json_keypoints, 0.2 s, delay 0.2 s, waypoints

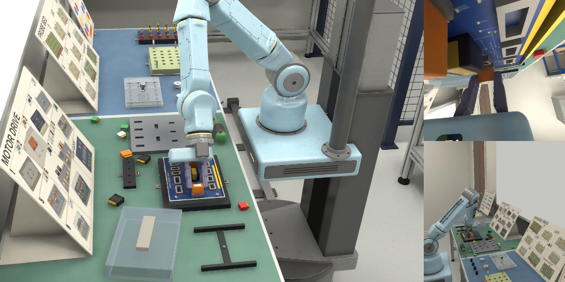R 385 411 50, 0 67 -74, -100 1 0, 27. Base. Camera 562 1447 852, -16 -82 -54, -99 16 4
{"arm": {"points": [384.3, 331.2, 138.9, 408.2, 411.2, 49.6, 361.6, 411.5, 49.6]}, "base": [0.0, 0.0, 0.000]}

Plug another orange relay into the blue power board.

{"arm": {"points": [384.3, 331.1, 139.8, 413.3, 411.1, 50.6, 356.5, 411.5, 50.6]}, "base": [0.0, 0.3, 0.000]}
